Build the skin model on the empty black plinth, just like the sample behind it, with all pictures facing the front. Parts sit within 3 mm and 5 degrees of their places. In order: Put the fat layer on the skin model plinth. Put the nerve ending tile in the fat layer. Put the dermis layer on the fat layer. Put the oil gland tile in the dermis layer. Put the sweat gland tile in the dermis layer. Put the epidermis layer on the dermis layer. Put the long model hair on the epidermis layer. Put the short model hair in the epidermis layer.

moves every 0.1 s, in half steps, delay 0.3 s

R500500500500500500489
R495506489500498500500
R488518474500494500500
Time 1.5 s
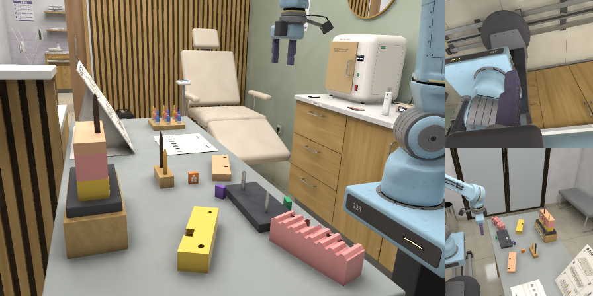C517 R542511482499600501465499594072e620447463

R477534452500488500500
R468546432500482500500
R461554419500476500500
R457558413500472500500
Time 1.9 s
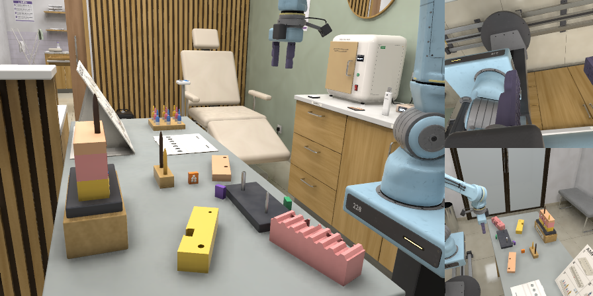C517 R540514478499600500462499593061e619447463

R457560411500470500500
R459560411500468500500
R458560409500466500500
R457560411500464502500
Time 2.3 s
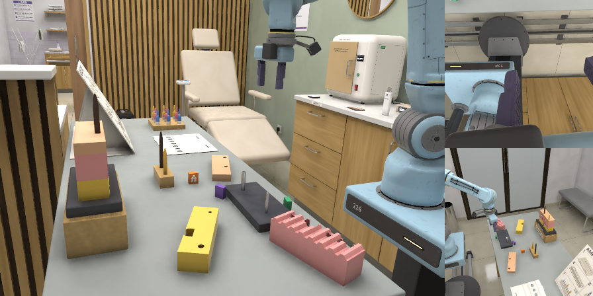C517 R531526461500600500445499584061e610448462

R457560411500464502500
R457558411498464500500
R456560410498462500500
R457560411500464502500
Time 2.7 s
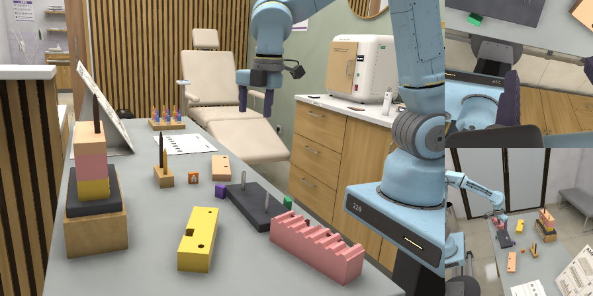C517 R522539441499600501425499567061e596451458

R456560410500464502500
R455560412500466500500
R455560412500468500500
R457560411500470500500
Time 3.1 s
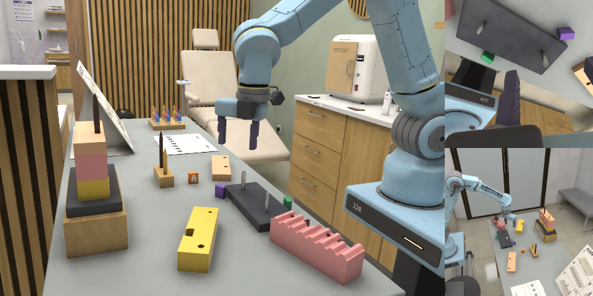C517 R513552421499600500410499544061e579459451

R460556415499472502500
R462552423500476502500
R467542436500482500500
R475530454500490500500
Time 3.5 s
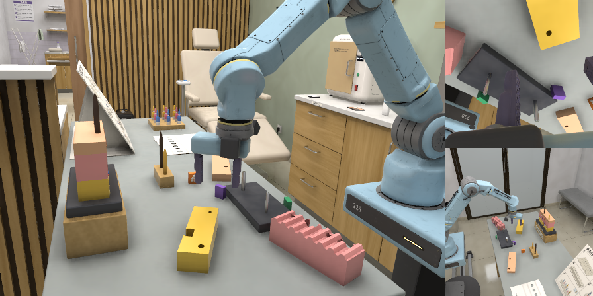C517 R504566401500600500402500521061e564470441

R486516475499494502500
hold
R498502500
hold
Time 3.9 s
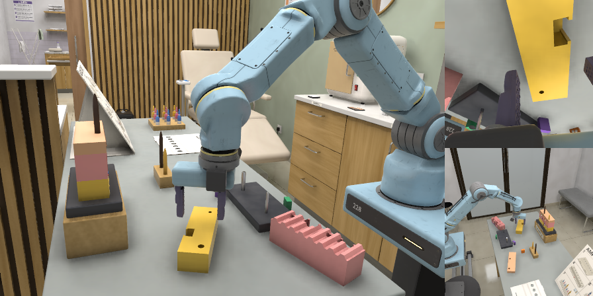C517 R498574389500600500400500509061e555482432

hold
hold
R500516500
R500534498
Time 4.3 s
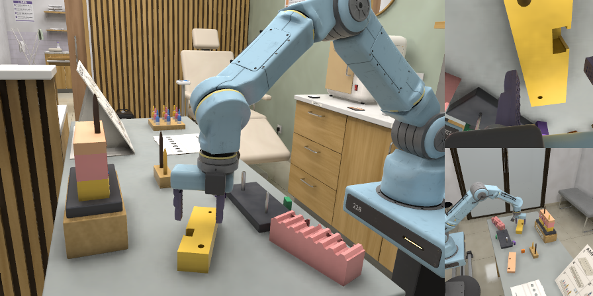C517 R497574388499600500400499509061e554483431

R500542498
R500538500500502498500
R498526500
R496510501500500500484
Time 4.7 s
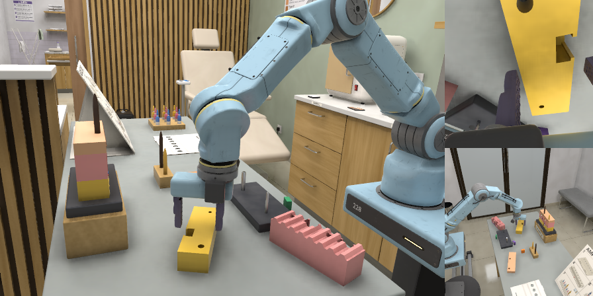C517 R497579388499600500400499509061e553484431

R498502500
hold
hold
R500498500500502500492
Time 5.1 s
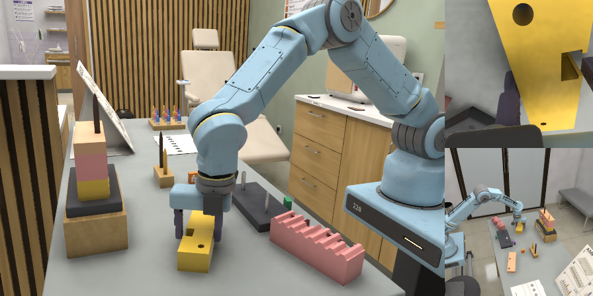C517 R497584388500600500400500509054e551487430

R500482500500512500500
R500462502500528500500
R503444505500554502500
R505434511500576502500
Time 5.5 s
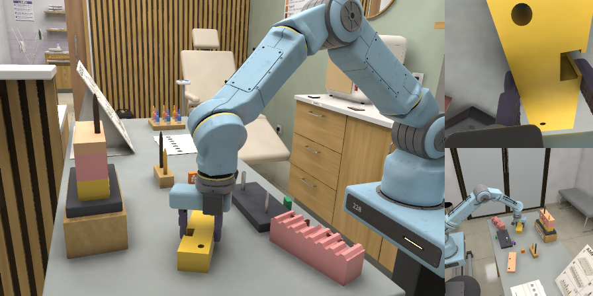C517 R497583388500600500401500511050e551487430

R511436520500588500500
R515446527500592500500
R518458535500594500500
R520468543500596500500
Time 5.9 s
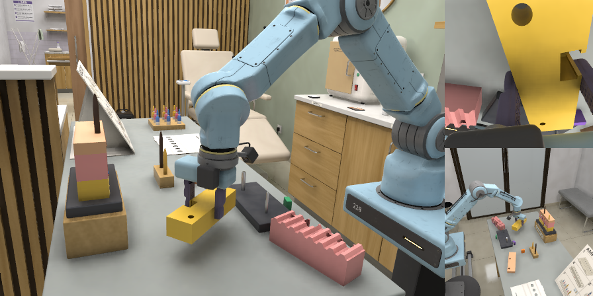C517 R498571390499600499416499554050e557481429

R521482548500594500500
R524492550502594500500
R524498552502596500500
R524502552500596500500
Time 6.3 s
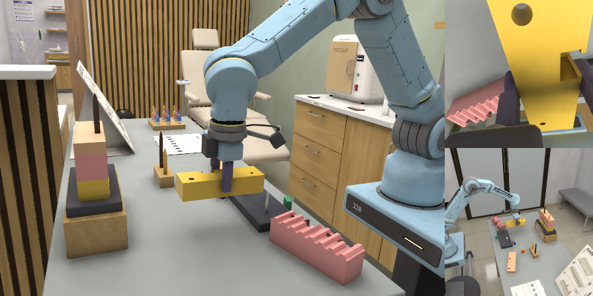C517 R502563398499600499473501596050e565473430

R527506553500594500500
R530508557500594500500
R527508555500588500500
R525506554500578498500
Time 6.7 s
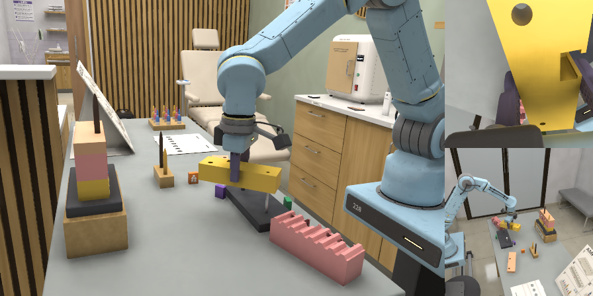C517 R507563410499600500544501590050e572468430

R523504544500558498500
R518504535502540500500
R510502518502520500500
hold
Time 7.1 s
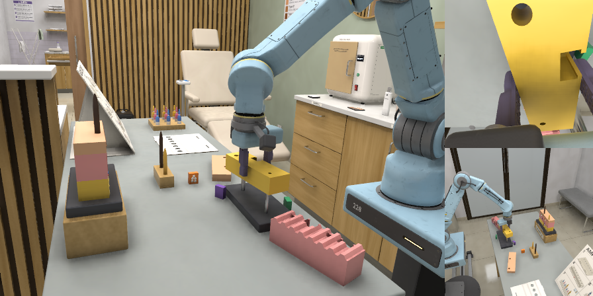C517 R513565422499600499588501547050e577464430

hold
hold
R498502500
R498504500498500500500
R500504498
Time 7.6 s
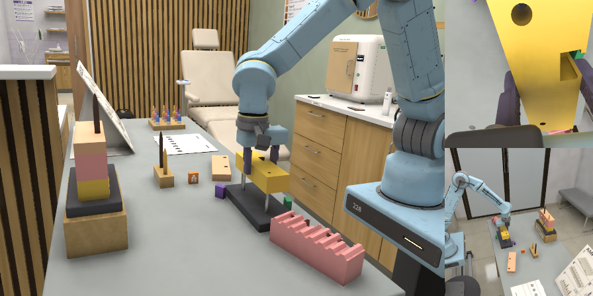C517 R515566425499600500594501535050e579464431

R500504500
R500506500
R500512500
R500524500
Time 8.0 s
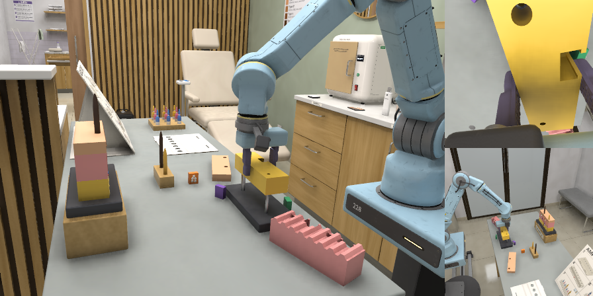C517 R514566425499600499594501535050e578464431

R500538500
R500544500
R500540500
R500528500
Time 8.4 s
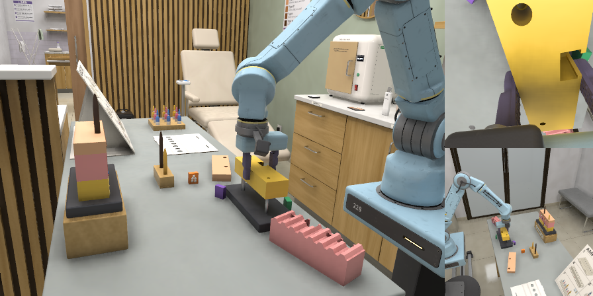C517 R514570425499600499594501535050e576465430

R500514500
hold
hold
hold
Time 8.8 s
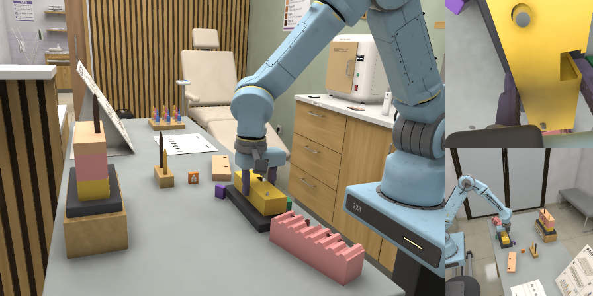C517 R514578425499600499594501535050e572469428

R500500500500500500510
R500500500500500500507
hold
hold
